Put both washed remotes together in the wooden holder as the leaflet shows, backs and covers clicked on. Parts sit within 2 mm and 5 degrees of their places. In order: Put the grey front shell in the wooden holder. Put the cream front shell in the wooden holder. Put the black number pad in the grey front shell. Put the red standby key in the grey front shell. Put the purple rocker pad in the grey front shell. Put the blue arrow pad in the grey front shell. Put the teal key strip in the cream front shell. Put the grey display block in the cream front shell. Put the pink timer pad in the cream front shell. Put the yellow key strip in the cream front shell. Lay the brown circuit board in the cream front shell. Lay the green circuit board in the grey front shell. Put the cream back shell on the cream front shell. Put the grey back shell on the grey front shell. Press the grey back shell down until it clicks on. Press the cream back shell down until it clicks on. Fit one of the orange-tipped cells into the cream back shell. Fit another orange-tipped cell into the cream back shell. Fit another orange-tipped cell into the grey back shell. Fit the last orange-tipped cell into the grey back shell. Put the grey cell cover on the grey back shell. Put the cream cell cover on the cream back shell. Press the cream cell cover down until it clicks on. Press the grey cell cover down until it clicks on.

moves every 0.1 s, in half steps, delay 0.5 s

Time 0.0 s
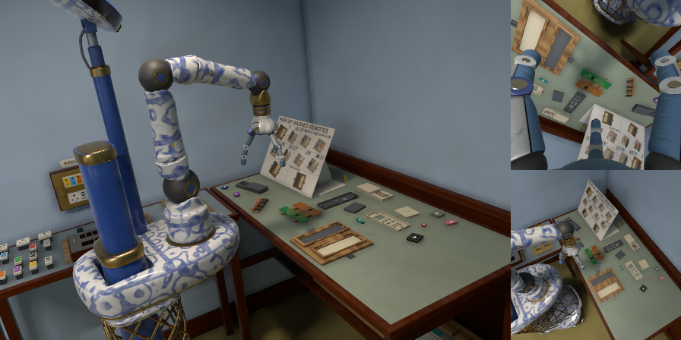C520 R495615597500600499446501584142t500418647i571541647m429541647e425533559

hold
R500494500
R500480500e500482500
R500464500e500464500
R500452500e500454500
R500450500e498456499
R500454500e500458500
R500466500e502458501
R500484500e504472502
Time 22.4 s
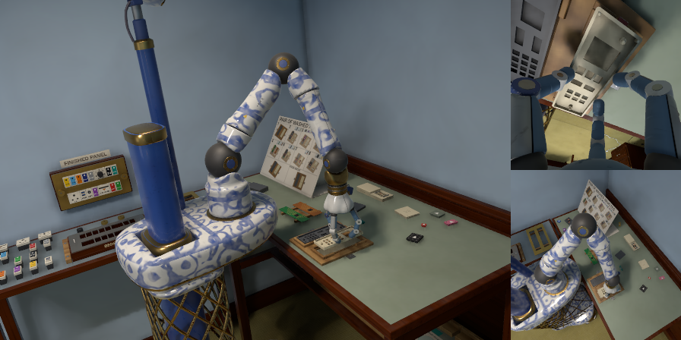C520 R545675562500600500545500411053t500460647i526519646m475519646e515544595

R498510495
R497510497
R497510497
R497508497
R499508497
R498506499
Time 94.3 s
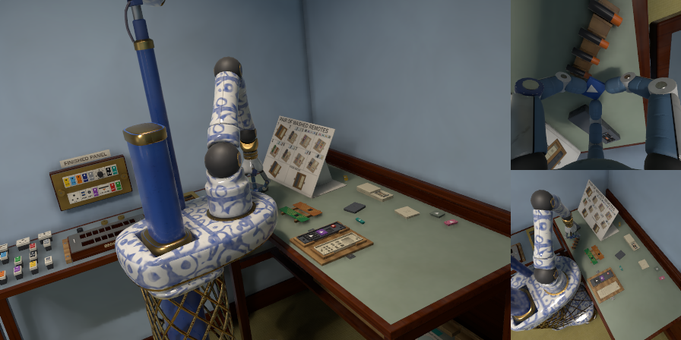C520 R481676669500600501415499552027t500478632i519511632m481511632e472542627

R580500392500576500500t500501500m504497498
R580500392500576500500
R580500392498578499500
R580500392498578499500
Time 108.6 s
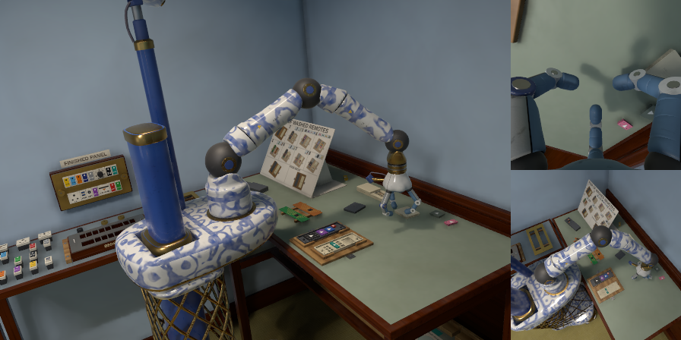C520 R597675586498600499586502551047t500468633i527516632m473515632e531565597

R500500500 B532495500
B526496500
B518497500
hold
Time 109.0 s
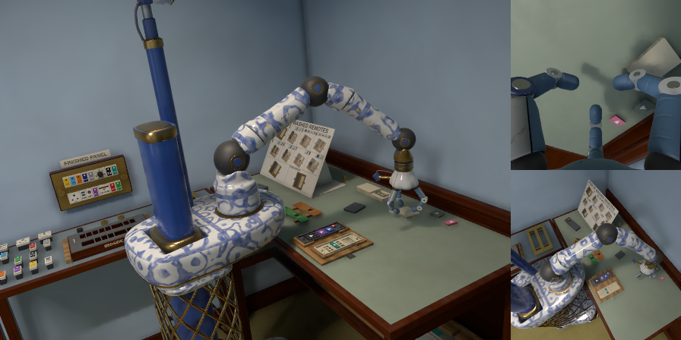C520 R607675590498600499586502551047t500468633i527516632m473515632e541565601

hold
hold
hold
hold
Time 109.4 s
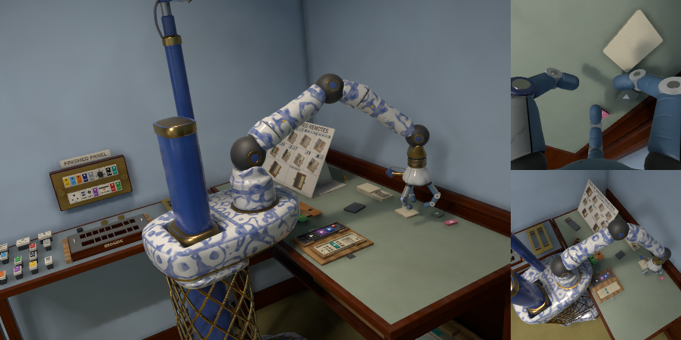C520 R618675595498600499586502551047t500468633i527516632m473515632e551565606

hold
hold
R509498504
R520498509
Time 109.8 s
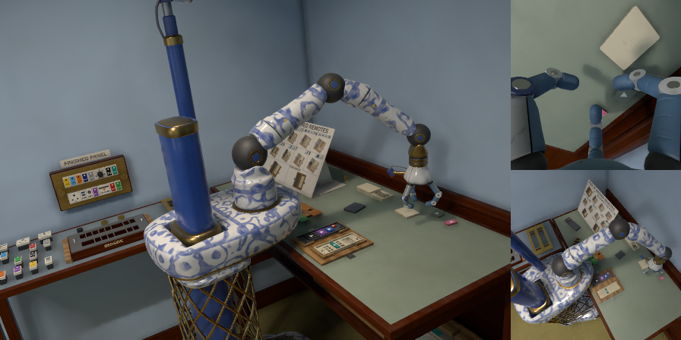C520 R618675595498600499586502551047t500468633i527516632m473515632e552565606

R541498515501498498500
R556500521
R565504525
R563508524501498498500
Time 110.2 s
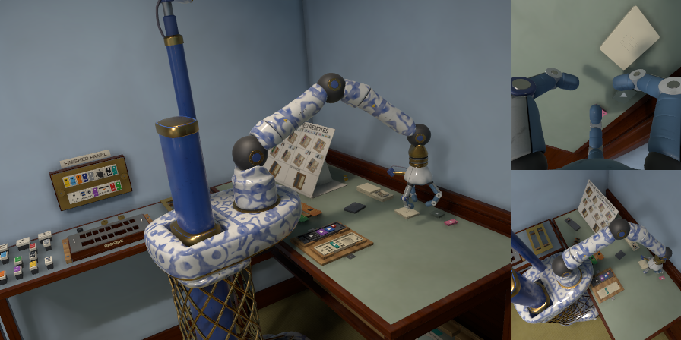C520 R618675595498600499586502551047t500468633i527516632m473515632e552566606

R549510518502498496500
R528510510
R511506505
hold
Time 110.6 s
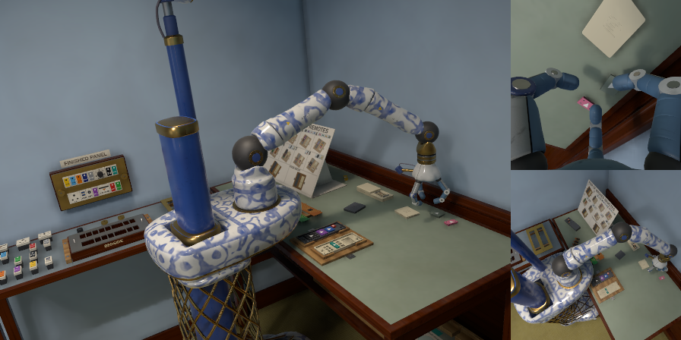C520 R629675599499600499586502551047t500468633i527516632m473515632e556575605

R500500500
hold
R500502500
R502512501
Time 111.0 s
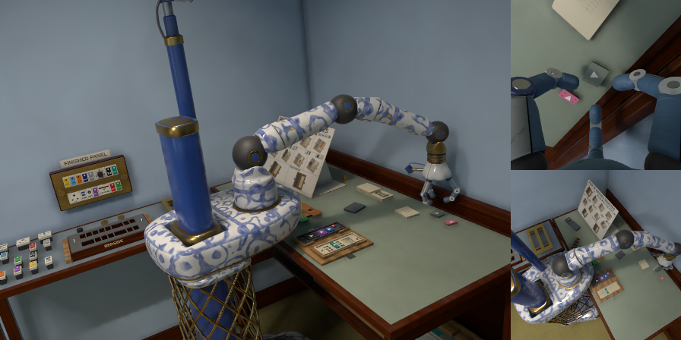C520 R636677602500600500585500552047t500468633i527516632m473515632e560584603

R504526500
R507542499500498500500
R508548497
R505542498
R503530499
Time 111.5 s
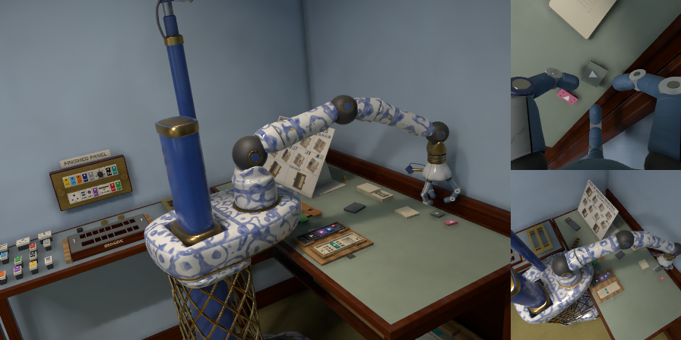C520 R636678602500600500585500552047t500468633i527516632m473515632e560585603

R500516500
hold
hold
Rt500502500i498498500m502499500
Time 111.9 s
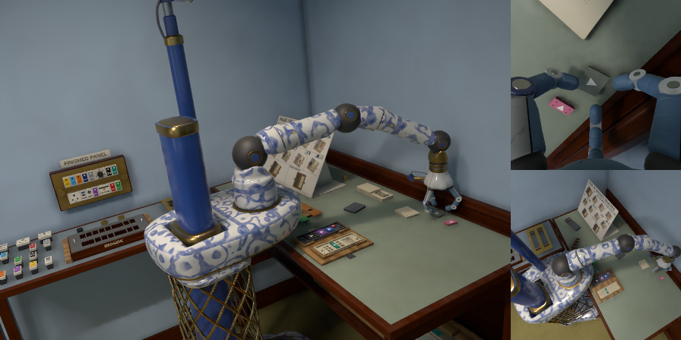C520 R637687602500600500585500553047t500468633i527516632m473515632e562592601

Rt500504500i496497500m504498500
hold
Rt500503500i496498500m504498500
Ri499500499m501499499
Rt500504498i496498498m504498498
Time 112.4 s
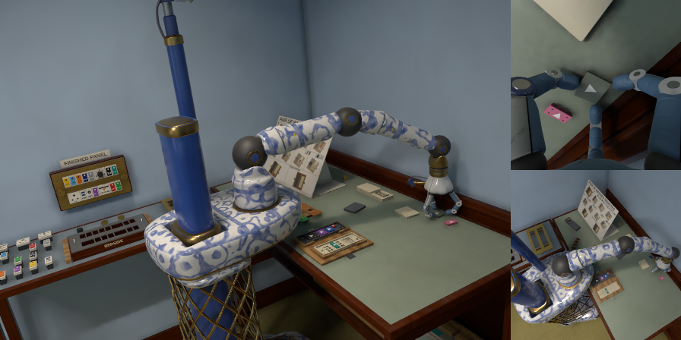C520 R637689602500600500585500553047t500468633i527516632m473515632e562594601

Rt500504498m504498498
hold
hold
Ri496497498
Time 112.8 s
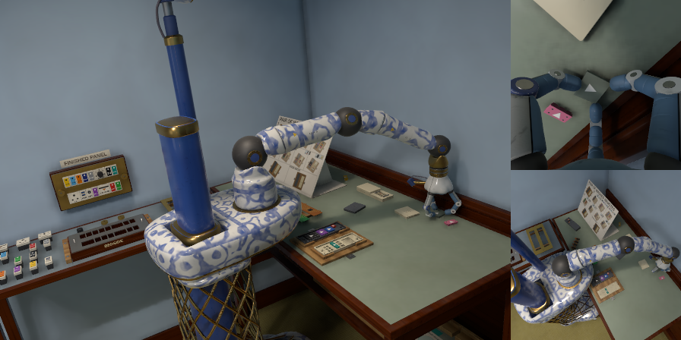C520 R638689602500600500585500553040t500472633i524514633m476514633e562594601

hold
R500500500
R500498500
R500496500
R500494500
R500488500
R500482500
R500480500
R500482500
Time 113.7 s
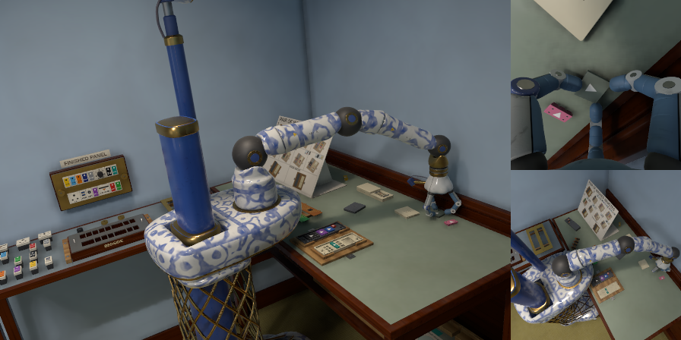C520 R637688602500600500585500553039t500472633i524514632m476514632e562593601

R500488500
hold
hold
hold
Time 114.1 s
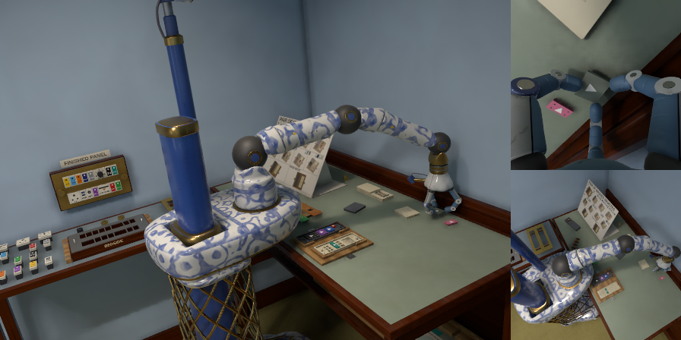C520 R638685602500600500585500553039t500472633i524514632m476514632e562591601

R494488500
R486474498
R461462490500502500500
R435460479e465404522
R406470465501502503500e454394516
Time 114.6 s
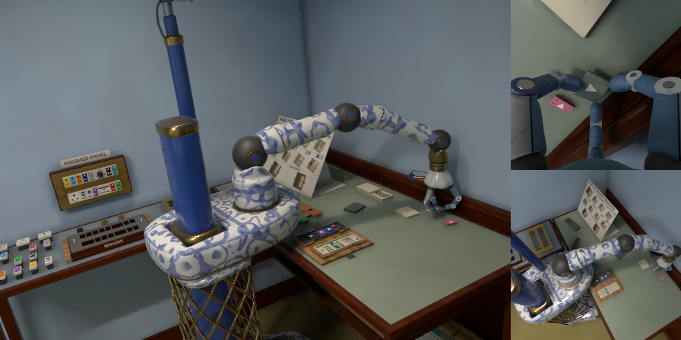C520 R638684602500600500585500553039t500472633i524514632m476514632e561590602

R387486455501504503500e452400506
R376496450499504502500
R374500449499504502500
R373500451499504502500
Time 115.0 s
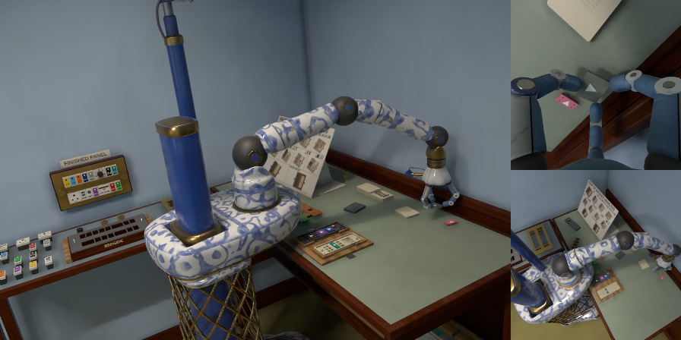C520 R632678600501600500585499552039t500472633i524514632m476514632e557576604

R374500449498504504500
R374500449498504504500
R376500450
R376502448499504502500
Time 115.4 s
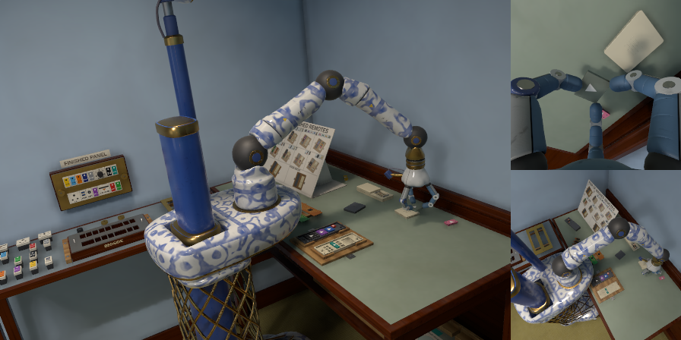C520 R609675591501600501586499550039t500472633i524514632m476514632e547556603

R379504452
R394512458501504503500
R413522464
R443524476498502504500
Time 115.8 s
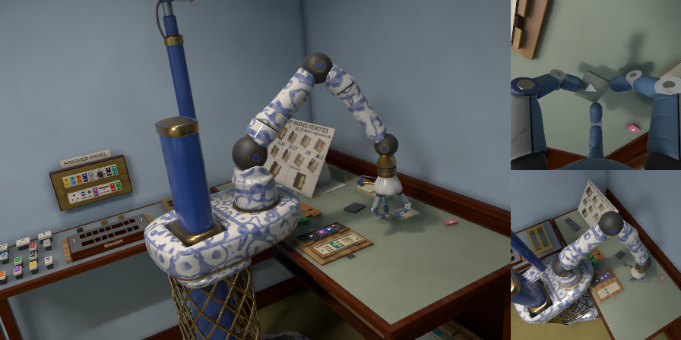C520 R583675581501600500588499548039t500472633i524514632m476514632e538543596

R467520486
R484512496
hold
hold
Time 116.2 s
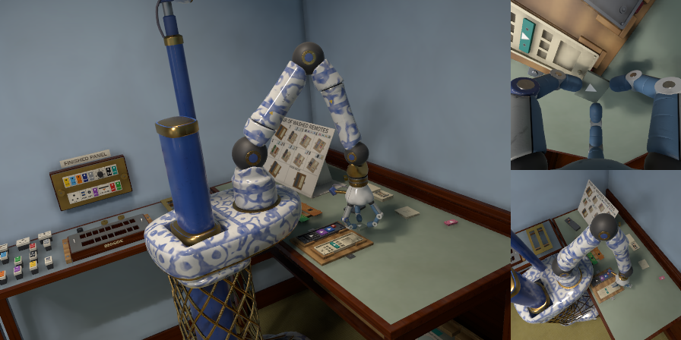C520 R559677571501600501589499546039t500472633i524514632m476514632e533537583

R502500501
hold
hold
R500502500
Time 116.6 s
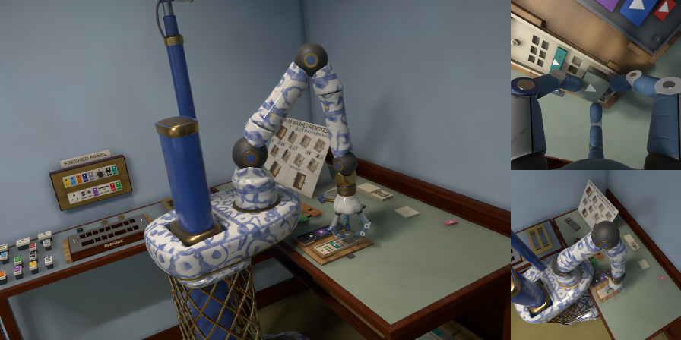C520 R553681569499600500589500545039t500472633i524514632m476514632e535538579

R500508500
R500510500
R501510503
R499510502
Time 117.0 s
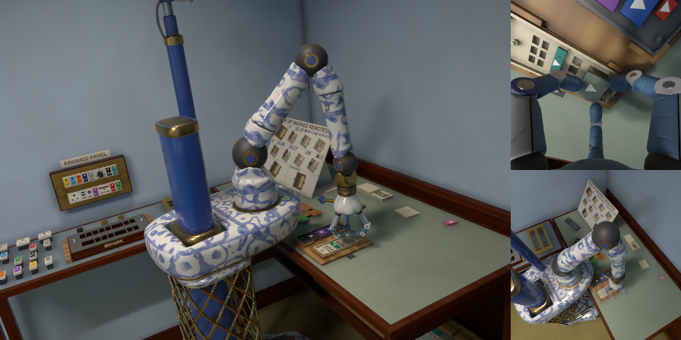C520 R553681569499600500589501545039t500472633i524514632m476514632e535538580

R500508500
R501506498
hold
R500502500
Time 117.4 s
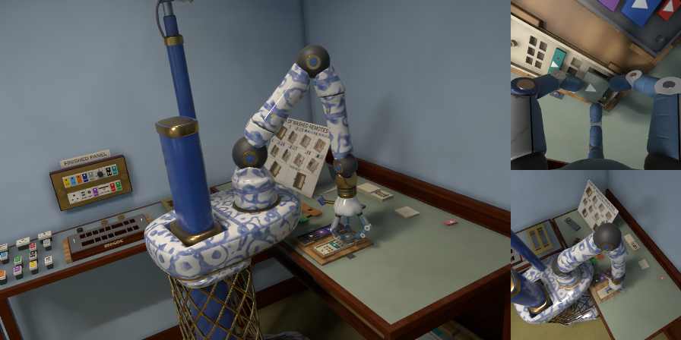C520 R553682569499600500589501545039t500472633i524514632m476514632e537540578

R500502500
R501502498
R501502498
R500504500t500502499i497499499m502498499
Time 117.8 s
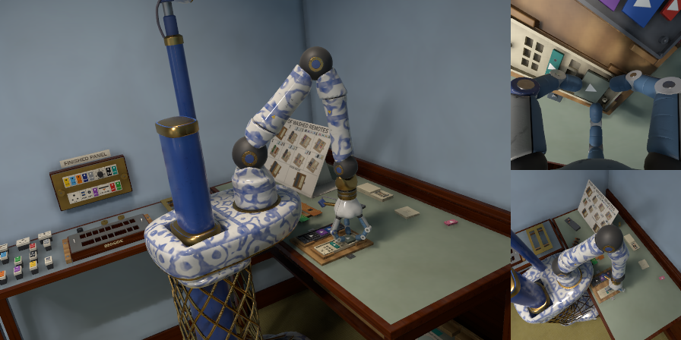C520 R553684569499600500589501545039t500472633i524514632m476514632e538541577

Rt500501500i499500500m500499500
R500498500t500499500i501500500m499500500
Rt500498500i502501500m498501500
hold
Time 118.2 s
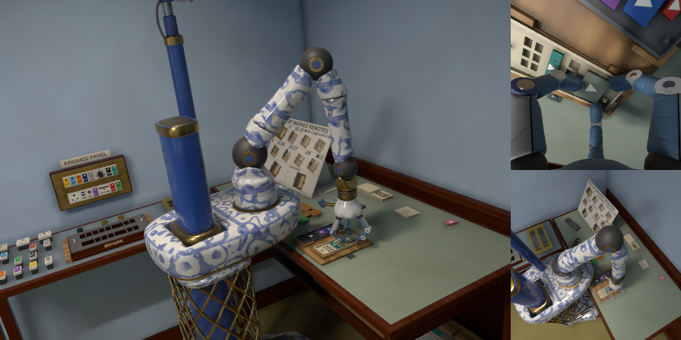C520 R553684569499600500589501545039t500472632i524514632m476514632e538541577

Rt500498500
hold
hold
R500486500
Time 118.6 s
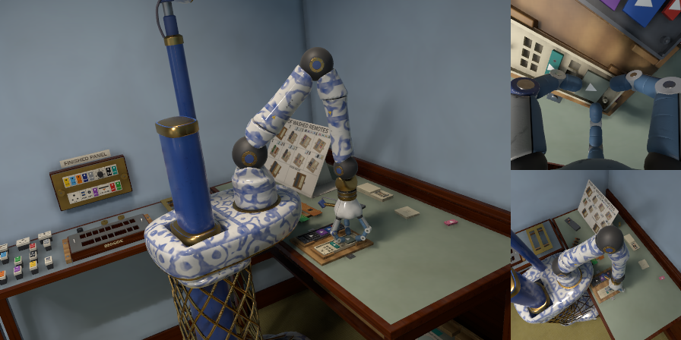C520 R553684569499600500589500545041t500472633i525514632m476514632e538541577

R504472500t500504500i498499500m502499500
R518460503500502500500t500503500i496498500m504498500
R536458507500504500500t500505500i496498500
R571468512500506500500t500501500i498499500m501499500
R602482517500506500500t500502499i498499499m502499499
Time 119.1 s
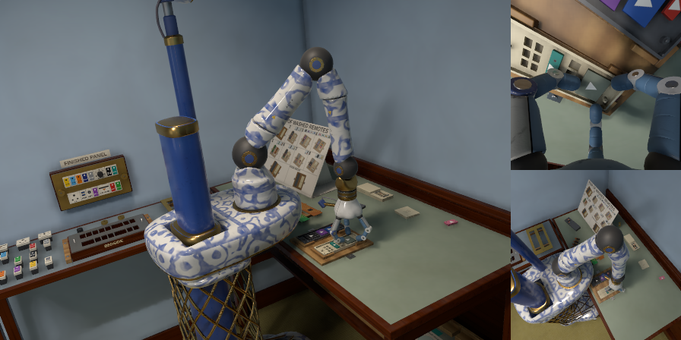C520 R553683569499600500589501545044t500470633i526515632m474515632e537540578

R622494519500506500500t500501500i498499500m501499500
R632498521500506500500t500500499
R634500522501508498500t500502499i496498498m504498499
R634500522499508497500t500500501i499500500m500500501
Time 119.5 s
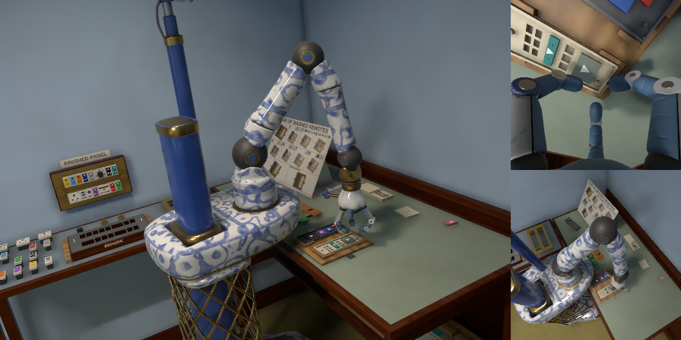C520 R561675570500600500590500543036t500474633i523513632m478513632e533537586

R634500522499508497500t500502500i497499499m503499499e551570523
R636500522502508496500t500501501i501501501m499500501e551576517
R636500522502508496500
R633502519502506496500
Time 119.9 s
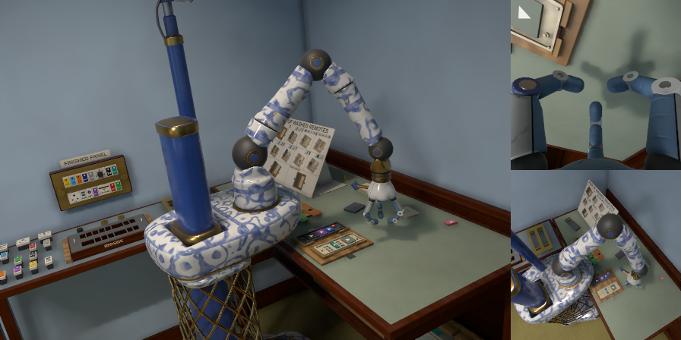C520 R588675574498600500592501538032t500475632i520512632m479512632e542547595

R619506517501506498500i501500501
R600508514502506496500
R570510510500504496500
R542510504502504496500
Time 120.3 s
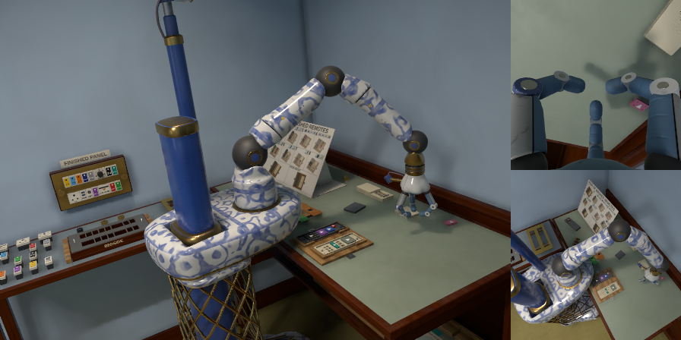C520 R616674579499600500594501533030t500477632i520512632m480511632e553563598

R520506500
hold
hold
R500500500
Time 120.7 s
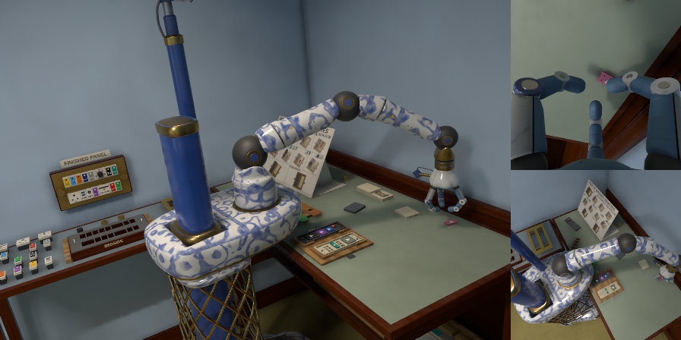C520 R637676582499600499596501530031t500477633i521512633m480511632e562583594

R502502501
R502512501
R500524500500498500500
R500540500
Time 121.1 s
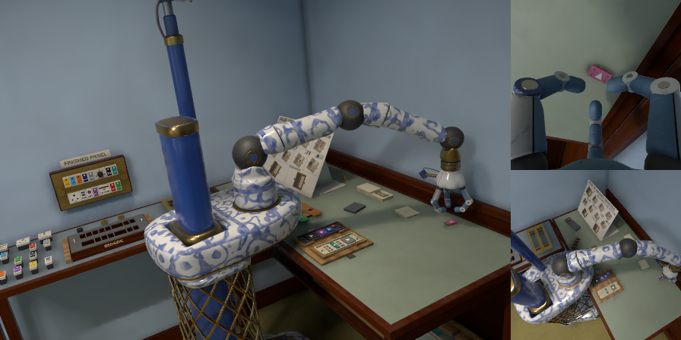C520 R639677582500600500596500528031t500477633i521512633m480511632e563586593

R500548500498498499500
R500544500
R500530500
R500514500
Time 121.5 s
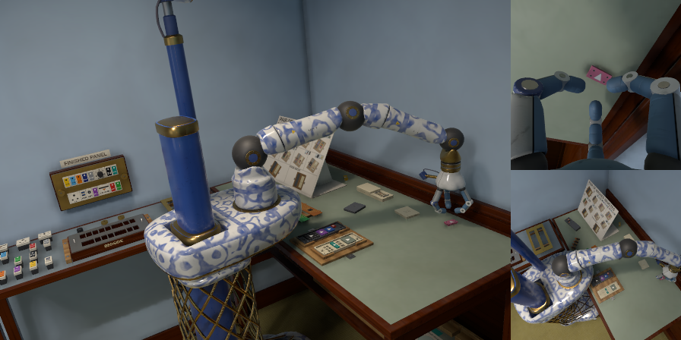C520 R639679583500600500596500529031t500477633i521512633m480511632e563588593

hold
hold
Rt500503500i497499500m502499500
Rt500505500i496498500m504498500
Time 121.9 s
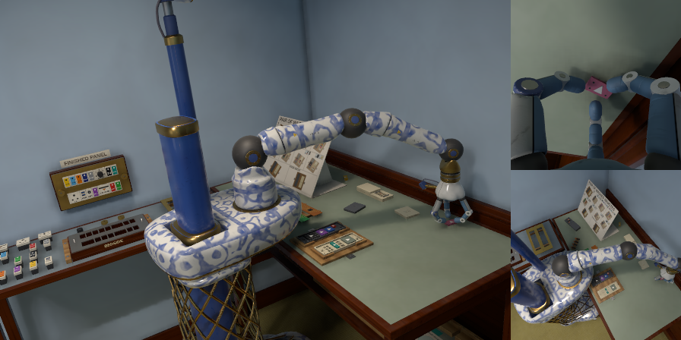C520 R639688583500600499596500530031t500477633i521512633m480511632e564594592

Ri496497500m504498500
Rt500504500i496497500m504498500
Rt500503500i499500500m501500500
Rt500500499i497499498m502499498
Rt500501498i495498496m505498497
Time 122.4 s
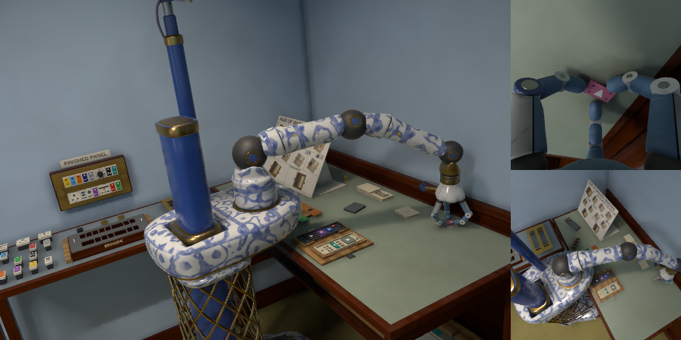C520 R639689583500600500596500530029t500478633i519511633m480511632e564594592

hold
hold
hold
hold
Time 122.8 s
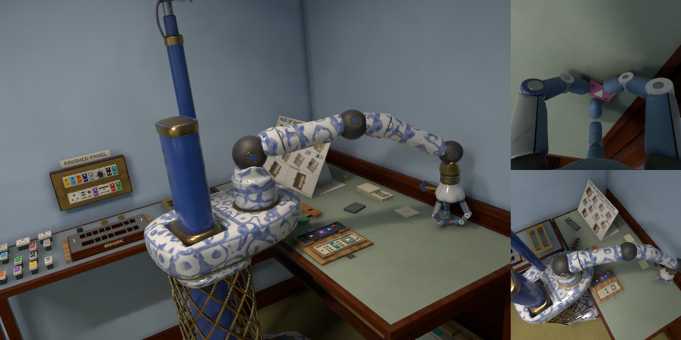C520 R639688583500600500596500530022t500483633i517509633m482510633e564594592

hold
hold
R500498500
hold
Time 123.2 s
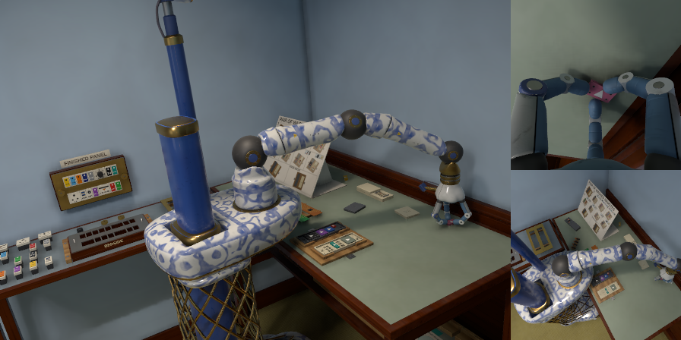C520 R639688583500600500596500530022t500482632i517509632m482509633e564594592

R500496500
R500494500
R500488500
R500482500
R500480500
R498480499
R498488499m506498497
hold
